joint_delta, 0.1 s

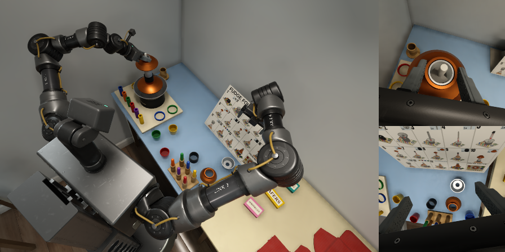R joints 131 34 -124 85 -68 33 145, 605 -299 1089, 17 16 -97, -3 -98 -17, 110. L joints 119 59 -98 110 -63 -9 -54, 624 351 1104, 71 -18 -68, -25 -97 0, 52. Torso joints 665. Base. Camera -6 -375 1867, 46 30 -83, 60 -80 4

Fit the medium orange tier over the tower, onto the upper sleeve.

R500500500500500500500500 L452517475523556453485492 B500500500
